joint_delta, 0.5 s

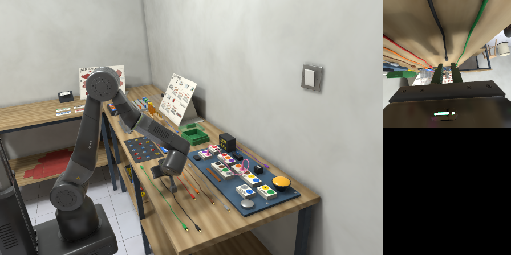R joints 21 33 98 51 79 47, 423 -2 838, 3 80 -60, -100 4 1, 20. Torso joints 314. Base. Camera 52 -1012 1483, 44 81 -38, 87 -49 -6

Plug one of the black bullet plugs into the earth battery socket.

R482528518533465475500 B500500500
